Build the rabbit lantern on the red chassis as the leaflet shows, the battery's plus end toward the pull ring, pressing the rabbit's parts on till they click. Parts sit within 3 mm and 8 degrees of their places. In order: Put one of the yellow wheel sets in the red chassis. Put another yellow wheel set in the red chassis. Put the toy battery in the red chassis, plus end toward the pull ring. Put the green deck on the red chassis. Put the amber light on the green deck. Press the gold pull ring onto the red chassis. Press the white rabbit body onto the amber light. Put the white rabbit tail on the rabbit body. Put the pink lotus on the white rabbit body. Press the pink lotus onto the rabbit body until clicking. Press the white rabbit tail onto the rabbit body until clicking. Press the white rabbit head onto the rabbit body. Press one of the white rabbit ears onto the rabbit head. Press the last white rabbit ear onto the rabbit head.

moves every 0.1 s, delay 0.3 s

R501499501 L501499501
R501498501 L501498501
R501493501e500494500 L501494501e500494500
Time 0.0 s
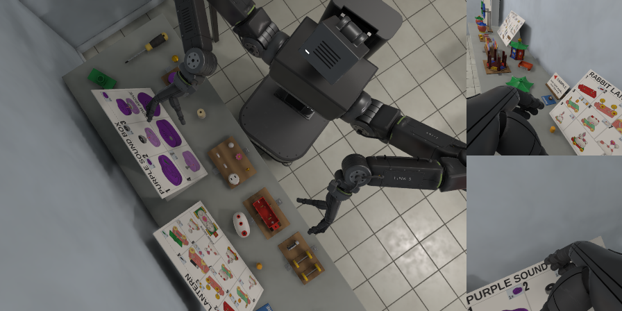C585 R455737293493561421401502510081t513490603i518589604m503590605r489590602l476588586e474709400 L556741224422559480464484592081t513510603i518411604m503411605r489410602l476412586e657706257

R501487501e500487500 L501487501e500487500
R501480501e499479500 L501480501e500479499
R501473501e500474500 L501473501e500474500
R501467501e501470500 L501467501e500471501
R501464501e502469500 L501464500e500470502
R501466501e501470500 L501466500e500470501
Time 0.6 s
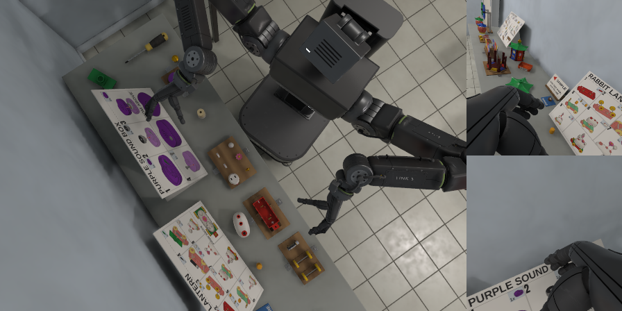C585 R455732293493561421401502510081t513490603i518589604m503590605r489590602l476588586e474704400 L557736224422559480464484592081t513510603i518411604m503411605r489410602l476412586e657700257

R500469501e500471500 L500469501e499470500
R500471500e500471500 L500471501e499471500
R500473500e500472499 L500473501e500472500
R501472501e500473500 L501472501e500473500
R501472501e500473500 L501472501e500473500
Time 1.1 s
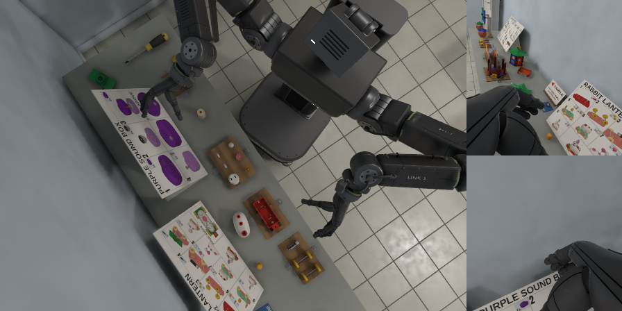C585 R455719293493561421401502510081t513490603i518589604m503590605r489590602l476588586e474691400 L557723224422559480464484592081t513510603i518411604m503411605r489410602l476412586e657688257

R501473501e500473500 L501473501e500473500
R501473501e500473500 L501473501e500473500
R501474501e500473500 L501474501e500473500
R501473501e500473500 L501473501e500473500
R501473501e500473500 L501473501e500473499
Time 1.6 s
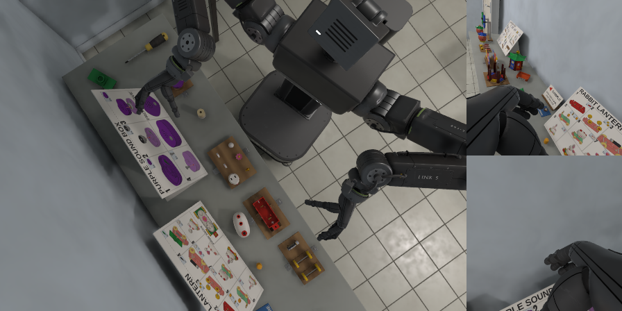C585 R455707293493561421401502510081t513490603i518589604m503590605r489590602l476588586e474680400 L556711224422559480464484592081t513510603i518411604m503411605r489410602l476412586e657677257

R501471501e500472500 L501472501e500473500
R501472501e500473500 L501472501e500473500
R501475501e499474500 L501475501e500474499
R501480501e497477499 L501480501e499476497
Re498484499 Le499483497
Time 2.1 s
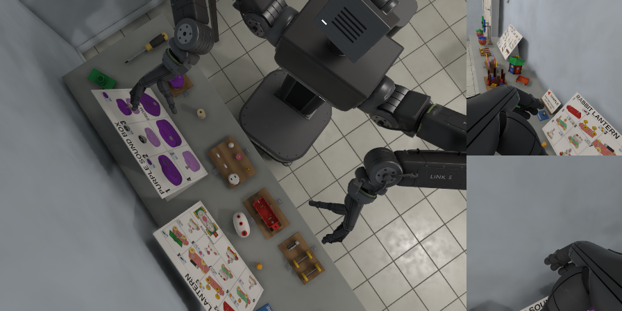C585 R455697293493561421401502510081t513490603i518589604m503590605r489590602l476588586e474669400 L556701224422559480464484592081t513510603i518411604m503411605r489410602l476412586e657666257

hold
hold
R501498501 L501498501
L501498501
hold
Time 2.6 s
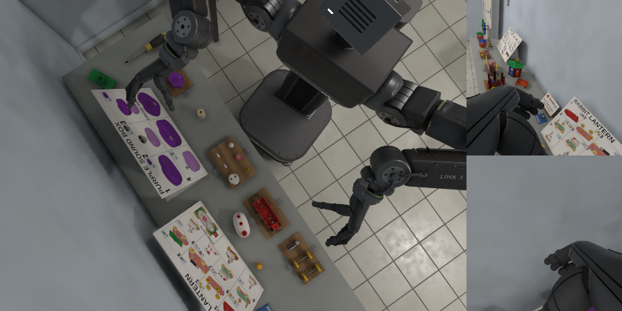C585 R455691293493561421401502510081t513490603i518589604m503590605r489590602l476588586e474663400 L556695224422560480464484592081t513510603i518411604m503411605r489410602l476412586e657660256

hold
B500501499
B500506497
B501515493
B502525488
B503535483
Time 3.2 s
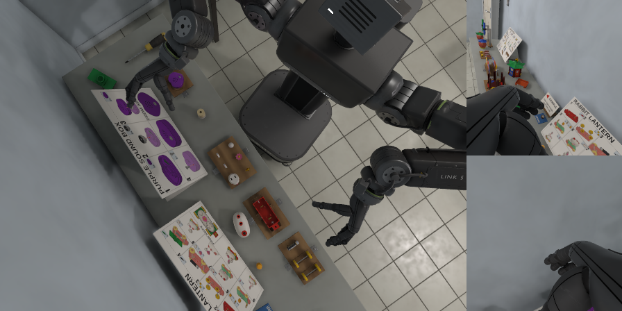C585 R455691293493561421401502510081t513490603i518589604m503590605r489590602l476588586e475663400 L556695224422560480464484592081t513510603i518411604m503411605r489410602l476412586e657660256

B504543479
B505550476
B505556473
B505561470
B506563468
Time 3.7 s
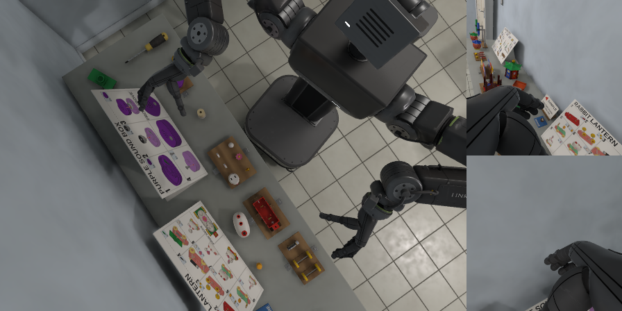C585 R465691289489561422401502516081t513490603i518589604m503590605r489590602l476588586e493663393 L562695213421559485470484594081t513510603i518411604m503411605r489410602l476412586e666661237

B507565468
B506566468
B506564469
B506561470
B505557472
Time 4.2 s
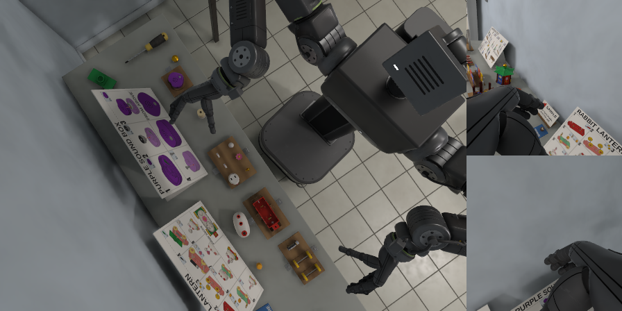C585 R484691279480561424404502527081t513490603i518589604m503590605r489590602l476588586e524663379 L571695193420559494481484597081t513510603i518411604m503411605r489410602l476412586e677660204

B504551475
B504544478
B503537482
B502528487
B502518491
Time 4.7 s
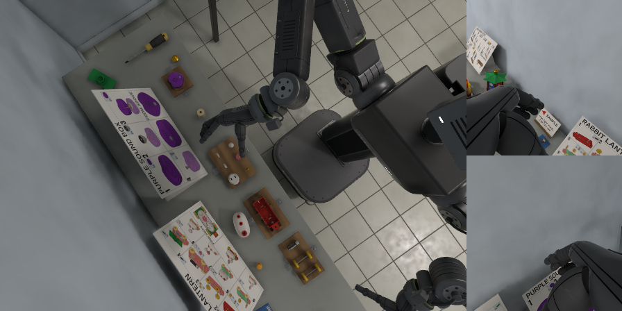C585 R500691267472562426407502537081t513490603i518589604m503590605r489590602l476588586e549663364 L578695172420559502491484598081t513510603i518411604m503411605r489410602l476412586e683660174

B501508496
hold
hold
hold
hold
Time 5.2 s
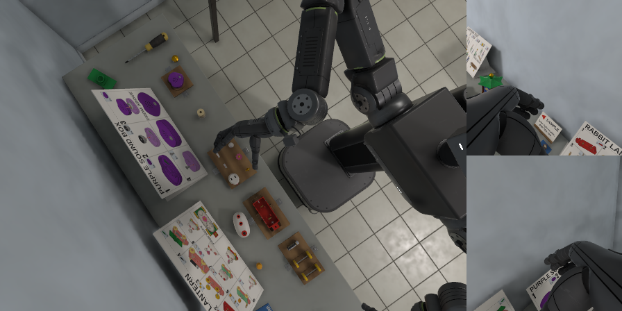C585 R505691262469562428409502541081t513490603i518589604m503590605r489590602l476588586e556664359 L580695165420559505495484599081t513510603i518411604m503411605r489410602l476412586e685660165

hold
hold
hold
hold
hold
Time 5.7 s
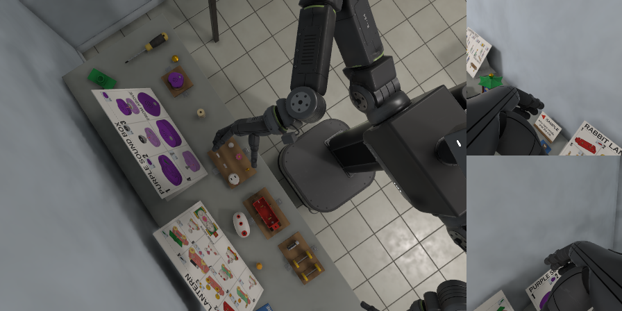C585 R505691263469561427409502541081t513490603i518589604m503590605r489590602l476588586e556663359 L580695165420559505495484599081t513510603i518411604m503411605r489410602l476412586e685660165

L501500500
L501503498500502498500
L502508495501506496500e502514491
L502515493502510493500e504525484
L503522490503514491500e505537478
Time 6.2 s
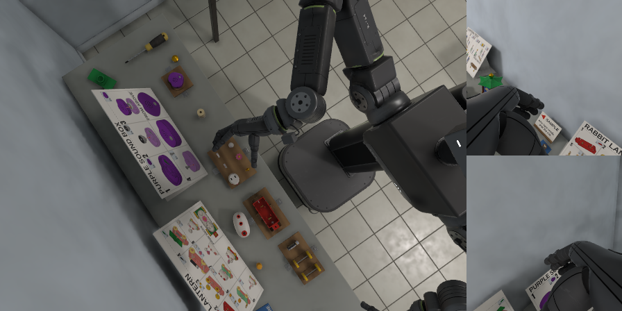C585 R505691263469561427409502541081t513490603i518589604m503590605r489590602l476588586e556663359 L579695165420560505495484599081t513510603i518411604m503411605r489410602l476412586e685660165

L504529488503519489500e506547476
L506536486503523488500e508557476
L508543485503527489500e510567478
L510550485503530491500e511574483
L513556487502533493500e512581489
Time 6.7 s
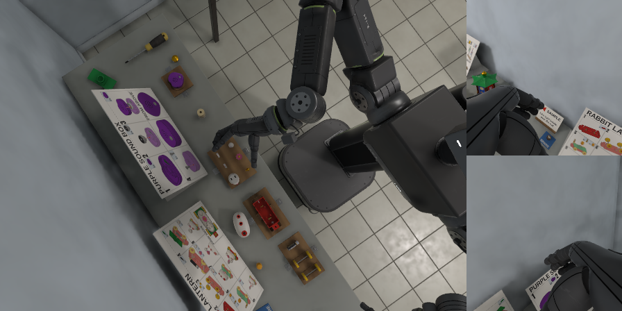C585 R505691263469561427409502541081t513490603i518589604m503590605r489590602l476588586e556663359 L581705162431569523513480597081t513510603i518411604m503411605r489410602l476412586e687675157

L515561490502535497500e511586497
L516565493501535501500e514589507
L518568497500534505500e513587517
L519568501499531509500
L519567506498528511500
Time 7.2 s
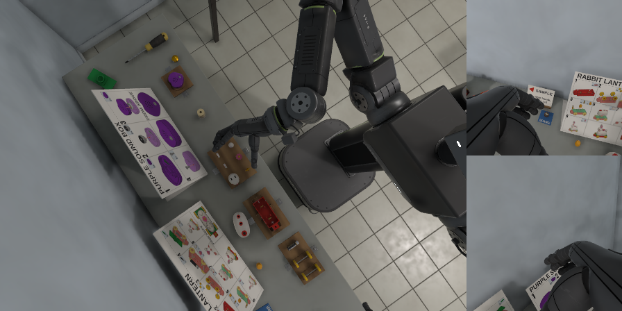C585 R505691263469561427409502541081t513490603i518589604m503590605r489590602l476588586e556664359 L585725158453573550549474584081t513510603i518411604m503411605r489410602l476412586e692708153

L518563509497524513500
L516557511496520514500e508557537
L514550512496516513500e506548536
L512542512496512512500
L509532511496509509500
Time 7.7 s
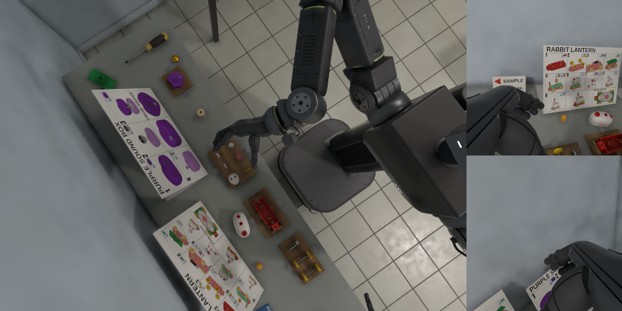C585 R505691263469561427409502541081t513490603i518589604m503590605r489590602l476588586e556663359 L593752159467568565581484557081t513510603i518411604m503411605r489410602l476412586e697738166

L506522508497506506500
L504512505
hold
hold
hold
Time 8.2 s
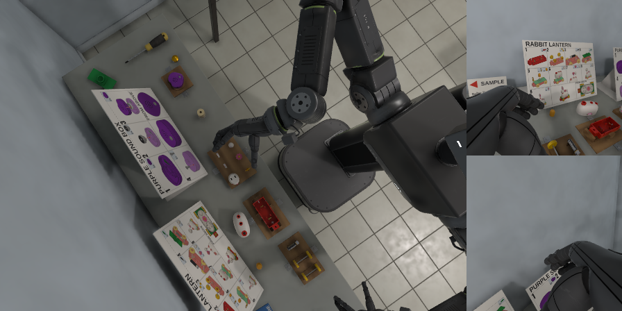C585 R505691263469561427409502541081t513490603i518589604m503590605r489590602l476588586e556663359 L596766163467567567589499545081t513510603i518411604m503411605r489410602l476412586e698749176

hold
hold
L501499501
L501498501500500501500
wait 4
L501500501m500502500
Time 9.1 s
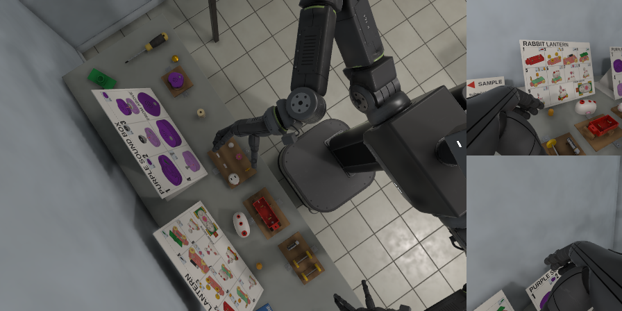C585 R505691263469561427409502541081t513490603i518589604m503590605r489590602l476588586e556663359 L597767163467567567590500544081t513510603i518411604m503411605r489410602l476412586e699750176

Li498500500m500517498r500511501l500503502
Li496500500m500540486r500539494l501520506
L501499501i496500500m501548466r501552474l505547495
Li497500500m502534461r502541458l506551471
Lm502514472r502519461l504533461
Lr500504478l501509472
Lm500500496r501501492l500500489
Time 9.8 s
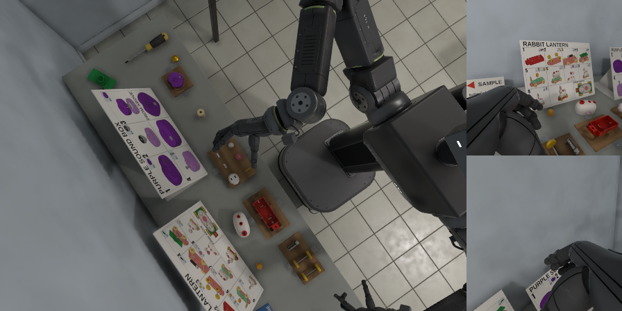C585 R505691263469561427409502541081t513490603i518589604m503590605r489590602l476588586e556663359 L597767163467567567590500544064t513510603i514411604m504457583r491457587l480448589e699750176

Lr500500498
R501500501 Lr500500499l501500498
R503502500498500497500 Lr500500499
R505506498495500492500 Ll501500498
R509511495491500486500e497504501
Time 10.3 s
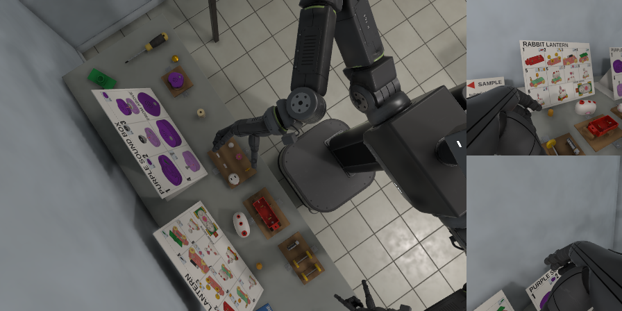C585 R505691263469561427409502541081t513490603i518589604m503590605r489590602l476588586e556663359 L597767163467567567590500544061t513511603i513411604m505463562r491466556l482468553e699750176

R512515492488500480500e496505501 Ll500500499
R517518489484500474500e495507502
R521519486480501468500e494510502
R525518483475503462500e493512503 Ll500500499
R528514481472505456500e492514504
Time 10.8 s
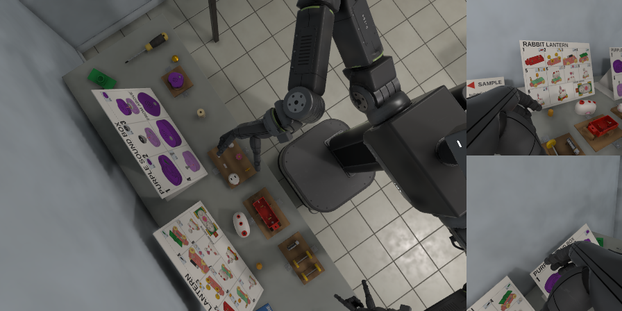C585 R508696260481557420412526539081t513490603i518589604m503590605r489590602l476588586e554665359 L597767163467567567590500544061t513511603i513411604m505463562r492467556l482468551e699750176

R530509479469507449500e491516504
R530502478466510444500e490519505
R528493478463513438500e490521505
R522484479462516433500e489524505
R513477481461520428500e489525505
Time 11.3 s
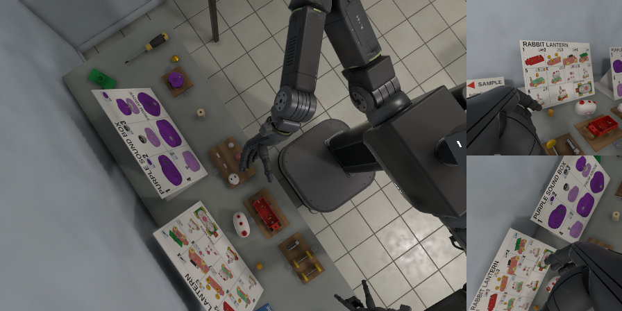C585 R520700251501526404450583522081t513490603i518589604m503590605r489590602l476588586e551670360 L597767163467567567590500544061t513511603i513411604m505463562r492467556l482468550e699750176

R502472485461523423500e489528505
R489470490461525418500e490529505
R475473497463527414500e490532505
R461480504465529411500e492530505
R451491510467530408500e492532504
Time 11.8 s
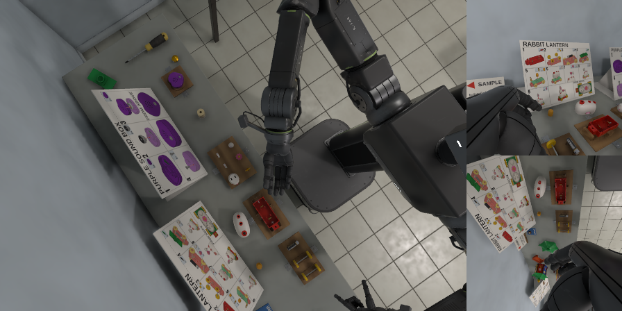C585 R524690243474482405545585472081t513490603i518589604m503590605r490590602l476588586e547679362 L597767163467567567590500544061t513511603i513411604m505463562r492467556l482468550e699750176

R446506516470531406500
R446522520473530405500
R450538522476529404500
R458552523478528404500e498534505
R470565523481527405500e499537504
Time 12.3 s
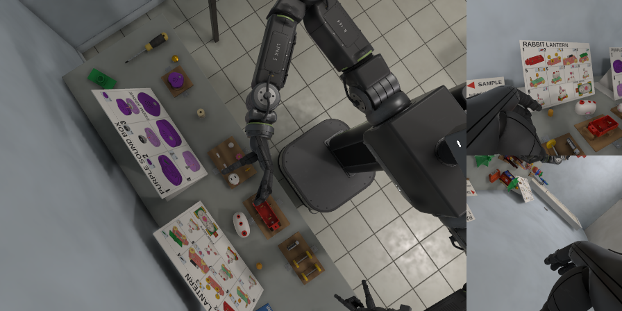C585 R504689247428514432564474428081t513490603i518589604m503590605r490590602l476588586e545691364 L597767163467567567590500544061t513511603i513411604m505463562r492467556l482468550e699750176

R485576522484524406500e501544504
R502583521487521408500e504550503
R520587519491516411500e509556504
R533587519495510420500e516565503
R538581521499503437500e524569502
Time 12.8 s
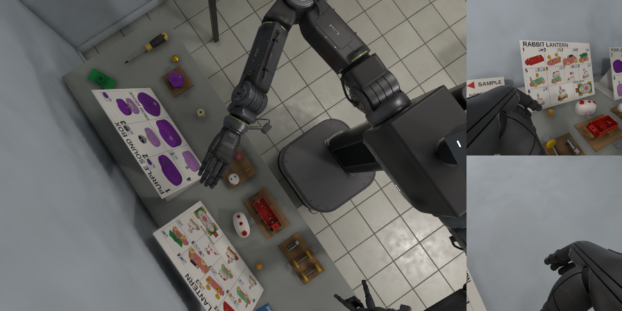C585 R493716256471575440460434437081t513490603i518589604m503590605r490590602l476588586e544706365 L597767163467567567590500544061t513511603i513411604m505463562r492467556l482468550e699750176

R537571524502498457500e530567499
R533562526503494474500e535561498
R529554526503493484500e536553496
R527547524503492489500e535545495
R525539521502493491500e532537494
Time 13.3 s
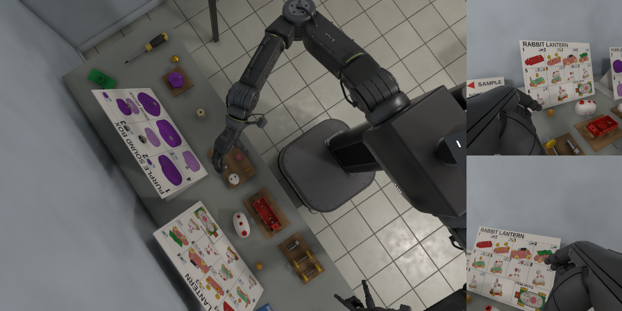C585 R507748265532572439420487442081t513490603i518589604m503590605r490590602l476588586e554733366 L597767163467567567590500544061t513511603i513411604m505463562r492467556l482468550e699750176

R523532518501493493500e529529494
R519525515501495495500e524522495
R515518511500496496500e518516496
R510512508500497498500e512510498
R506506504e506505499
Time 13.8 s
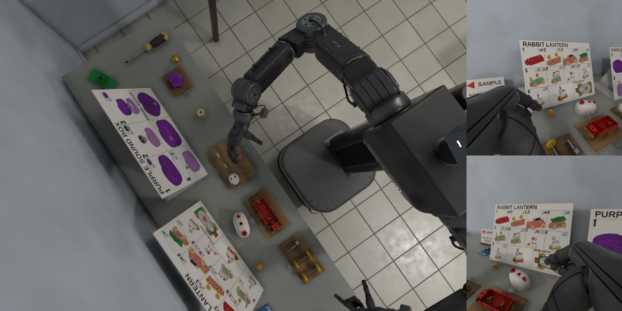C585 R518764273547568444424498435081t513490603i518589604m503590605r490590602l476588586e568748364 L597767163467567567590500544061t513511603i513411604m505463562r492467556l482468550e699750176

hold
hold
hold
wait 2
R501499501
hold
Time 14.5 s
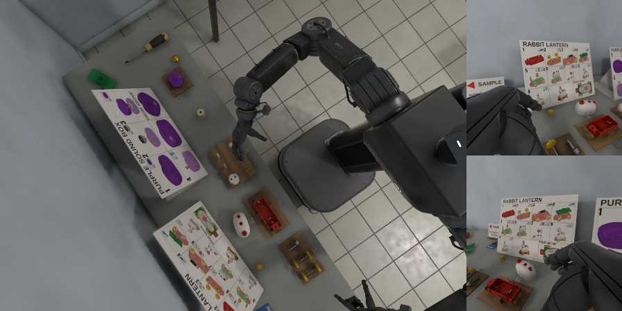C585 R520767275550567445426500433081t513490603i518589604m503590605r490590602l476588586e571751363 L597767163467567567590500544061t513511603i513411604m505463562r492467556l482468550e699750176

hold
R501499501
Ri499500500m500496500r500499500
Ri498500500m500476497r500485501l500495502
Ri496500500m501455480r500459492l502472506
Ri496500500m501455466r502447467l506450491
Rm501472462r502460457l506452467
Rm500490476r502484466l502473462
Rl501494475
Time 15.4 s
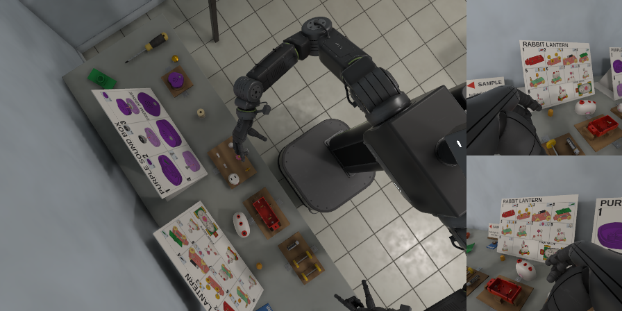C585 R520767275550567445426500433066t513490603i514589604m504547587r490549593l480560591e571751364 L597767163467567567590500544061t513511603i513411604m505463562r492467556l482468550e699750176

Rm501499497r501499495l501501490
R500501501t500502501i500498501r500501496l501501496 L501501500
R498508505t500507501i500492501 L498508499499499499500t500495502i500505502m500500499r500500499
R495517510t500511501i500488501m500500499 L495517497498498499500t500499500i500501500m500501500r500499500
R491529516t500512501i500488500r500500499l500500499 L491531494497497499500t500494502i500505502
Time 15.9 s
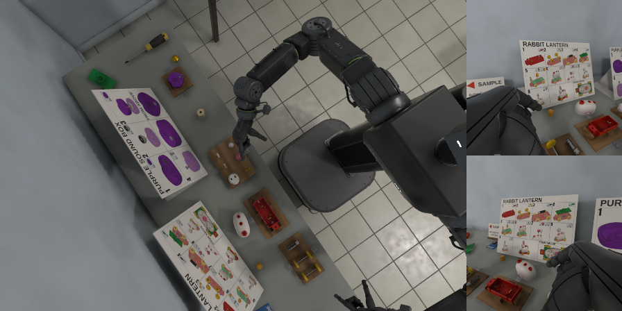C585 R520767275550567445426500433059t513490603i513587605m505536563r492533557l482533551e571751364 L597767163467567567590500544061t513511603i513411604m505463562r492467556l482468550e699750176

R488538520i500489500 L487542492497496498500t500502499i500498499
R489537520i500489500 L485551490496495497500
R490531517501500500500t500504498i500488500 L483555489495494497500t500503499m500499500
R494519511t500508499i500490500 L483557489494493497500r500501500
Rt500510500i500495500 L483558489494493497500
